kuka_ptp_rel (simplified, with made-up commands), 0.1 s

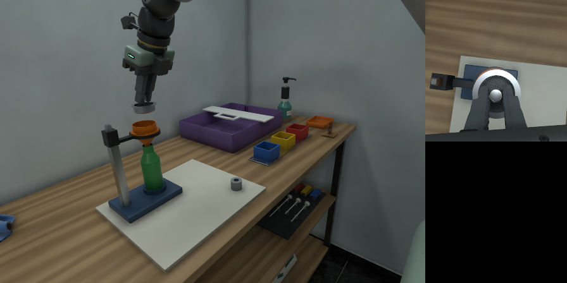R joints -20 30 -13 77 11 50 -7, 693 136 292, 40 10 -91, 21 -98 -2, 15. Torso joints 500. Base. Camera 146 463 418, 65 -66 -38, -73 -68 -6

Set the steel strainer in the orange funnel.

PTP_REL {A1 -0.07, A2 0.37, A3 0.13, A4 0.08, A5 -0.05, A6 -0.48, A7 0.17}
GRIP(9.3)
